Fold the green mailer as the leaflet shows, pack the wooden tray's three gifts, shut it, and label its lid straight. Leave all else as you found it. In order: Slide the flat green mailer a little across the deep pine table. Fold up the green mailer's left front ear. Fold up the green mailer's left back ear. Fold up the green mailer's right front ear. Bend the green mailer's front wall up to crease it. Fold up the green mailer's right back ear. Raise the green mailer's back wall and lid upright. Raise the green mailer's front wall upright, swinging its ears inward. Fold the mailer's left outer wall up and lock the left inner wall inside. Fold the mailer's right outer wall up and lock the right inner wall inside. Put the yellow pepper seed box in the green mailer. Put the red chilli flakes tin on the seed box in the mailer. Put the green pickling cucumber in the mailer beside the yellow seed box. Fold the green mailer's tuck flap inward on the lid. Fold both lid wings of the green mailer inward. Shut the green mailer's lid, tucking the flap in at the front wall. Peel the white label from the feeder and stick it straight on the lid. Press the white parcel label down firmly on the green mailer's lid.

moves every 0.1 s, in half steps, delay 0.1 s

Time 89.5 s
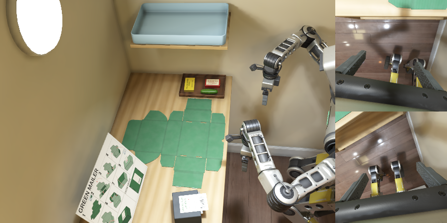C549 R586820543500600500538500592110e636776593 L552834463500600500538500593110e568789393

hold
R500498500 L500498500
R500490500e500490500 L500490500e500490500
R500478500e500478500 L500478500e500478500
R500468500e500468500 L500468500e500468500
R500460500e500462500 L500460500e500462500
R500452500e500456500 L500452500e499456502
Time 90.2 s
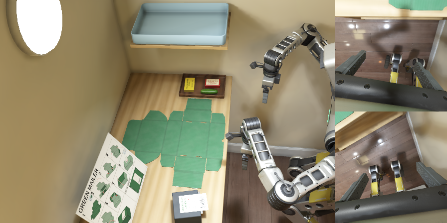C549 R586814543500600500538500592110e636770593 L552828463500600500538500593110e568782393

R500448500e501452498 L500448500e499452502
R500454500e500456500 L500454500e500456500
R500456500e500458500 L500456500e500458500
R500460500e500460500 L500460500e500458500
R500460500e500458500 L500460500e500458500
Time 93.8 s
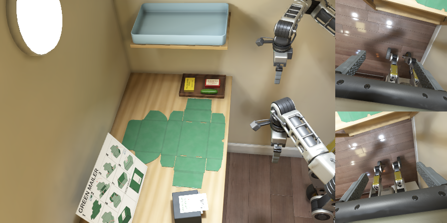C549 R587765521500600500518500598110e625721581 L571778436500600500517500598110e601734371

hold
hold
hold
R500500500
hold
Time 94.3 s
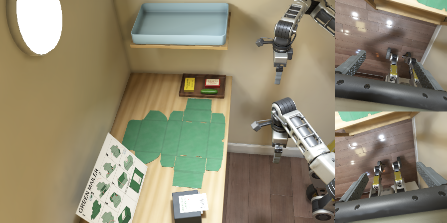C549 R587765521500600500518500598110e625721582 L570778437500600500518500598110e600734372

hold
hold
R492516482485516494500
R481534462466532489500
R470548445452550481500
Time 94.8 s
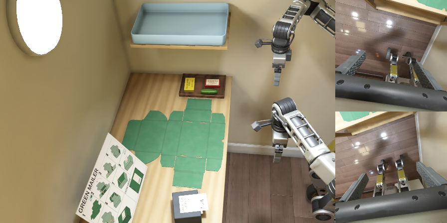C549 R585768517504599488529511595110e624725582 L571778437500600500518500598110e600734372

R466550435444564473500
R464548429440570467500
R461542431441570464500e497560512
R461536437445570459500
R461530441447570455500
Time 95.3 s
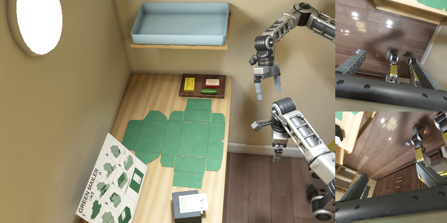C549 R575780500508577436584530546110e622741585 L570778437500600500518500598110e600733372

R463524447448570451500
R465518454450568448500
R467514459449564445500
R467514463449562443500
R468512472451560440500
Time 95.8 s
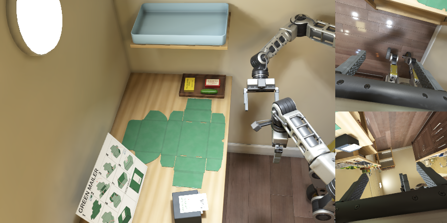C549 R565786487487540409597487481110e624757587 L570778437500600500518500598110e600733372

R470510477450556437500
R472508484451554435500
R475510492451552435500
R477512499449550434500
R479514504449550432500
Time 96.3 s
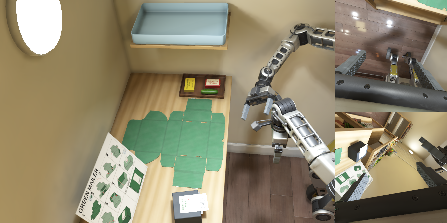C549 R558789484457514411551423463110e629770587 L570778437500600500518500598110e600733372

R480516512449548432500
R483518517449548432500
R487524523449548432500
R491528527449548432500
R496534533449548432500e533556487
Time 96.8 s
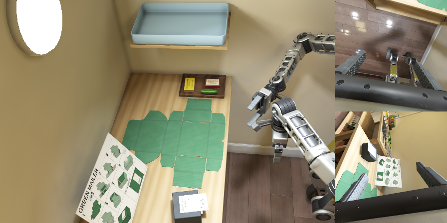C549 R554795489428514432480402500110e635782585 L570778437500600500518500598110e600733372

R500538539449550432500e534552485
R508544544452552431500
R513548548456554433500
R521552556458556434500
R529556561459558434500
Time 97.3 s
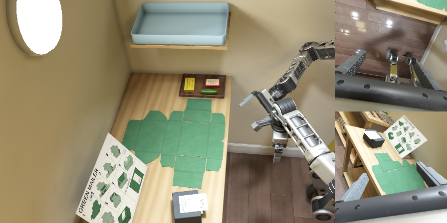C549 R557807501418541459442442558110e643793582 L570778437500600500518500598110e600733372

R538558567464562434500
R547560572468566434500
R557558579475568434500
R565556584478570435500e511502504
R577550589485572436500e511496511
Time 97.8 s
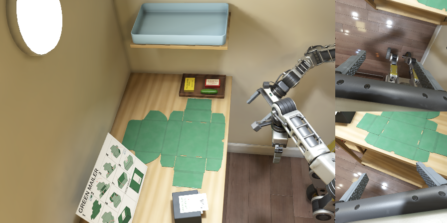C549 R571822521440579488473494596110e649797582 L570778437500600500518500598110e600733372

R582542591490570438500
R572528578495560447500
R556518559499546459500
R530508533501524477500
R510502513
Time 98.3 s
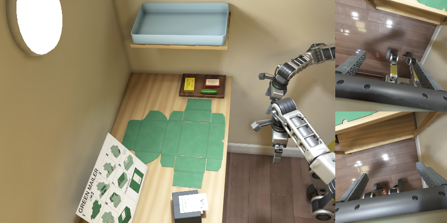C549 R587829539476597504519501598110e651796584 L570778437500600500518500598110e600733372

hold
R498500499502500501500
hold
hold
B501500500
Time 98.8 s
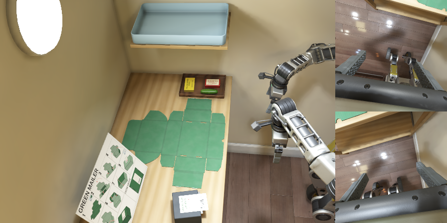C549 R587829539477597505520500598110e651796584 L570778437500600500518500598110e600733372

B508500501
B521500502
R497502501 B536500504
B548500505
B555500506
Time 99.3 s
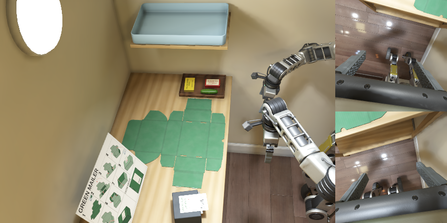C549 R573829540476597505519500598110e636796586 L557778438500600500517500599110e588733373

B559500506
B558501506
B552501506
B542500505
B530500503
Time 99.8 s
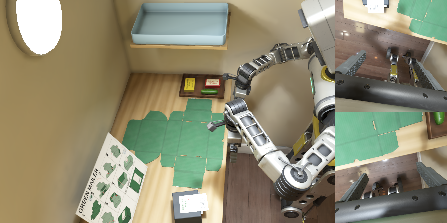C549 R543829543477597504517500599110e605796590 L529779440500600500515500599110e562733376

B516500501
hold
hold
hold
hold
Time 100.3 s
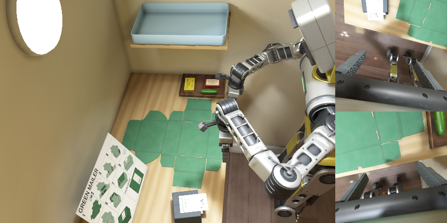C549 R539829543476597504516500599110e601796590 L526778441500600500514500599110e558733377

hold
hold
R498500499500500500495 L499504502500500500488
R480508496 L490528515500500504500
R457514494500500500491 L477556532501500509473
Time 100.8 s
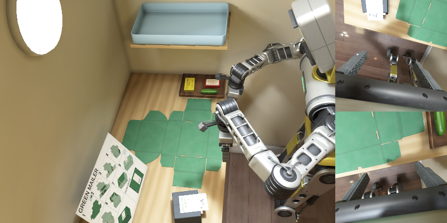C549 R538830543476597504516500599105e600796590 L525781442499600500514500599098e557734377

R435522489 L464582546502502512500
R423526489499500497491 L459600555503502514480
R417528486 L457608560504500517500e461538545
R417528486501500498491 L456610562503500519480e461540549
R417528486500500500500 L456610562503502519500e462546552
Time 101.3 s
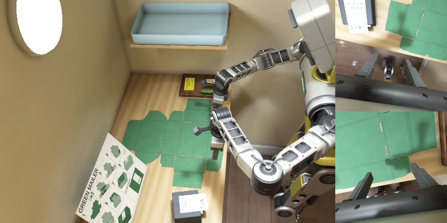C549 R518837540479598504516500599078e587797579 L514807456486599502515500599038e547743388

R417528486500500500492e474496474 L457610560503502519480e466550558
R419528487e446492451 L455610559503500519500e471554562
R420528485501500498496e444486441 L455608559503500519482e476560566
R427536477e449484439 L456610558504502517500e482564568
R439546474 L460610553503502514500e490568569
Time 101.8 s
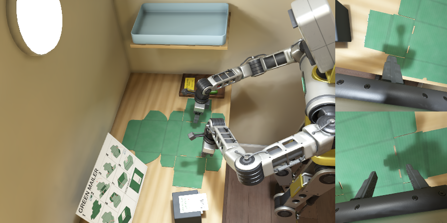C549 R496845535480598504516499599066e573794564 L502837472471595505516500599000e539759406

R457546472 L467596539503500510500e497558557
R472540474 L478576522e501544541
R487524484 L488544508501500503500
hold
R500500500
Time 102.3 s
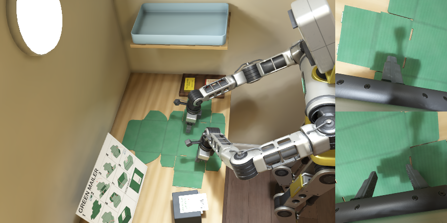C549 R490853530479598504516499599066e568793555 L497853478467594506516500599000e539768415

hold
R500502500 L498502499
R498516499 L498516499
R498530499 L500530500
R498534499 L500534500
R502530501 L500528500
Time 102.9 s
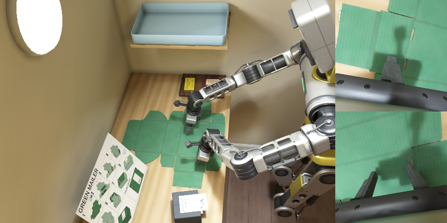C549 R489858530479598504516499599066e568793553 L497857478467594506516500599000e540772416

R508518497 L508518497
R518514492 L516514493500500496500
R537514487 L536516486498500488500
R554514483500500496500 L553516480497500486500
R561514481 L563516476496500483500e504498478
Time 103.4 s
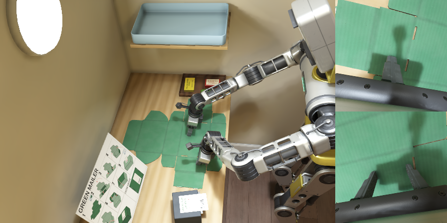C549 R493859529477597504516500599066e572797556 L501858477469595506516499599000e540772414

R559514481 L562516475496500483500e504496480
R550514483 L552516478495500485500
R542514487 L542516480496500488500
R527514491 L529510488497500490500
L519502490
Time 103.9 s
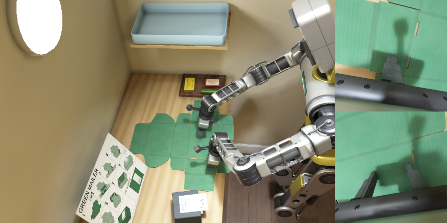C549 R505859525478597504516500599066e578801560 L512859473477597504517499599000e541771409

R509518499 L516488487
R508522501 L520474478498500495500
R508524501 L531476461499500493500
L545490447499500491500
L545498447499500491500
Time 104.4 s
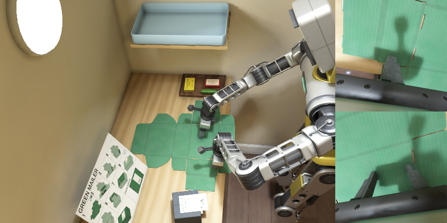C549 R505859524478597504516500599066e578801560 L519855466482598503517500599000e543767400

L536502458499500493500
L519502475e507494483
L506502491e499492497
Le497494501
hold
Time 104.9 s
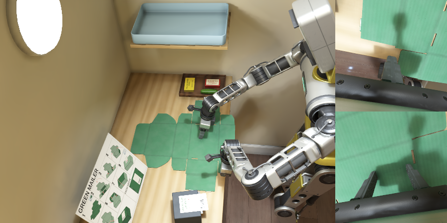C549 R505859524478597504516500599066e578802560 L526855458486599503517500599000e545766395

L499504502
L503514503498496499500
L507524505499492497500
L505524504
L500518504
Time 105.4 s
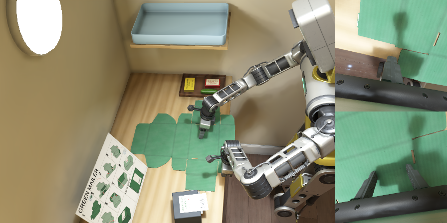C549 R505859524478597504516500599066e578802560 L527858459487599502513500599000e545768397

hold
L499506504
L499504513
L503502520
L501498520
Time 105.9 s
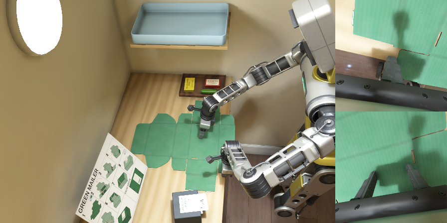C549 R505859524478597504516500599066e578802560 L527860461487599501513501599000e545770399

L499494513502500501500
L499488513
L499480513
L499472514
L499466519
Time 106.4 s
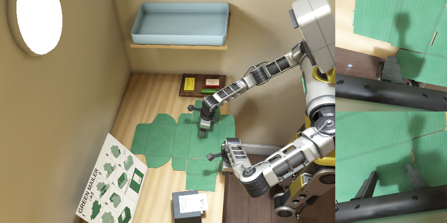C549 R505859524478597504516500599066e578802560 L527856462486599500513501599000e544768399

L500460528
L502458538506500500500
L504462549512500498500
L505470558516500498500e491492518
L507484569518502498500e490500526
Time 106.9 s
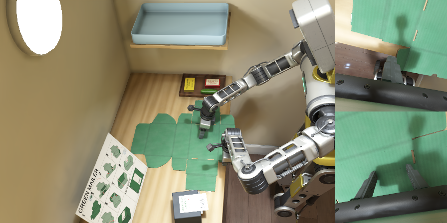C549 R505859524478597504516500599066e578802560 L528846471487599506513495599000e542765401

L508494568516500498500e490506530
L508508566516500498500e494518532
L507522563516500498500
L506536556514500497500
L505546547514500497500
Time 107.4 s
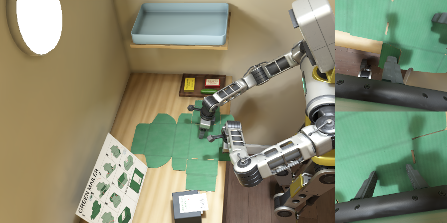C549 R505859524478597504516500599066e578802560 L531849488489597520513482597000e541770410

L504552532513500499500
L503550520511500500500
L501534509
L499514502503500499500
hold
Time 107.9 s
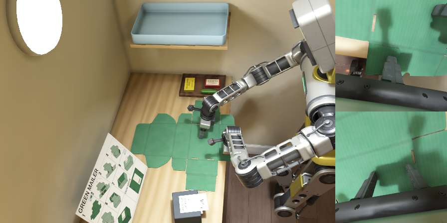C549 R505859524478597504516500599066e578802560 L531857493489596527513474596000e543777412

hold
L493482508495500502500
L480456512491498507500e484470517
L446446506491498512500e481458516
L415456492490498515500
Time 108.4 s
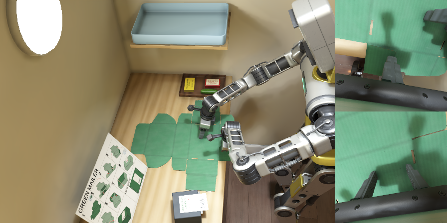C549 R505859524478597504516500599066e578802560 L526850494485596523513479597000e540772414

L394474475489498517500
L388490457487498516500
L391502439488498514500
L396506426489498513500e500486483
L398512421489498513500e499486487
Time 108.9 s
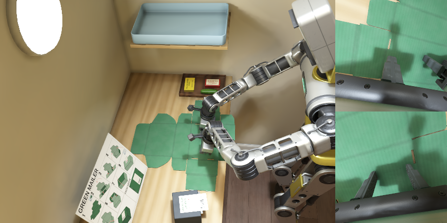C549 R505859524478597504516500599066e578802560 L498847481471595512513492599000e539767413

L398518427491500512500
L399536440492500510500
L407550457494500509500
L437550479496500505500
L467540496
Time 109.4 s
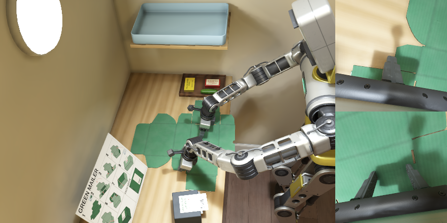C549 R505859524478597504516500599066e578802560 L474856466464593505513500599000e539772418

L488524504499500502500
hold
hold
hold
L497502501
hold
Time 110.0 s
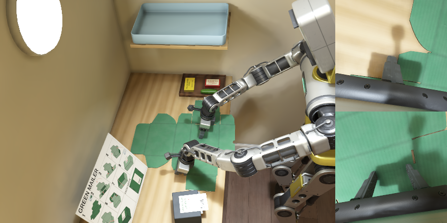C549 R505859524478597504516500599066e578802560 L473859467463593505513500599000e540774421

L499502508
L502504518
L503502520
L500498511
L500494511
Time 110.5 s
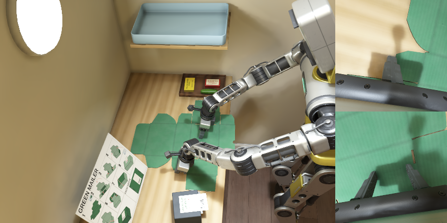C549 R505859524478597504516500599066e578802560 L473859468463593504513501599000e540774423

L500486511
L501478513
L502472516
L504466523e493476497
L504462532504500500500e490474504
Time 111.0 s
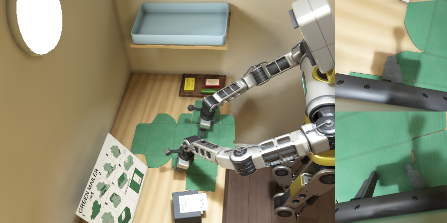C549 R505859524478597504516500599066e578802560 L473853470462593504513501599000e539770421

L505462543507500499500
L506466554512502496500
L509476564516502498500
L509492570516500498500
L510508573517500496500
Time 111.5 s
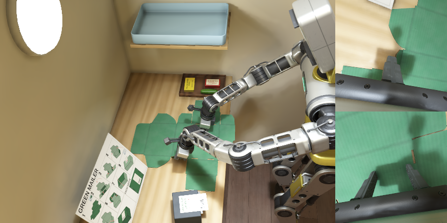C549 R505859524478597504516500599066e578802560 L474843481463592511513493599000e537767424

L509522568517500496500
L508530561516500498500
L507544552513500499500
L503552540513500499500
L503554525512502498500
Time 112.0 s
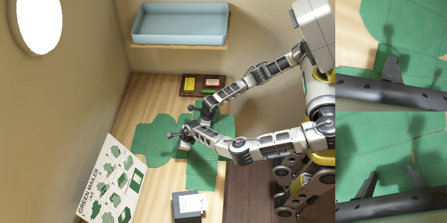C549 R505859524478597504516500599066e578802560 L477851497465591524513479597000e540775435

L501544513509500499500
L500524506504500500500
hold
hold
R511502504500498496495 L512484503493502495500e490478492
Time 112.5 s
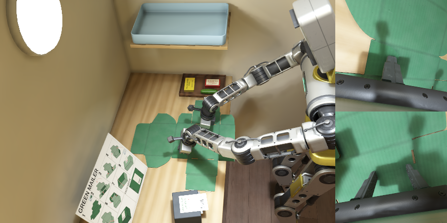C549 R505859524478597504516500599066e578802560 L477857499466589529513474596000e542779437

R519482512500496496477 L529458503488502491531e480458481
R533464535499496497500 L551452503483502489500
R551458555499496497478 L567466499477502489540
R566472572500498496500 L576494498472502489532
R576486580499500493486e563490579 L575518495474502490511
